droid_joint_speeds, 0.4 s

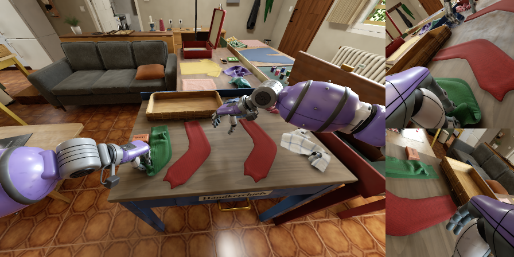R joints 104 55 -82 99 81 -50 -2, 562 -169 878, 0 0 -100, 70 71 0, 53, tips 15 13 124, 21 80 125, 4 81 125, -13 80 122. L joints 86 66 -78 130 44 -48 37, 440 144 836, 5 -4 -100, -80 59 -6, 4, tips 15 -32 126, 21 -50 126, 3 -50 127, -13 -47 122. Torso joints 386. Base. Head -5 45. Camera 181 -7 1268, 70 -6 -71, -9 -100 0

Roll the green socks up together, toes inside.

[0.00, 0.00, 0.00, 0.00, 0.00, 0.00, 0.00, 0.45, 0.000, 0.000, 0.000, 0.000, 0.000, 0.000, 0.000, 0.000, 0.000, 0.000, 0.000, 0.000, 0.33, -0.38, 0.03, -0.21, 0.58, -0.80, -0.01, 1.00, 0.000, -0.003, -0.001, 0.000, 0.002, 0.001, 0.000, 0.000, 0.000, 0.000, 0.000, 0.000, 0.000, 0.000, 0.000, 0.000, 0.00, 0.00]
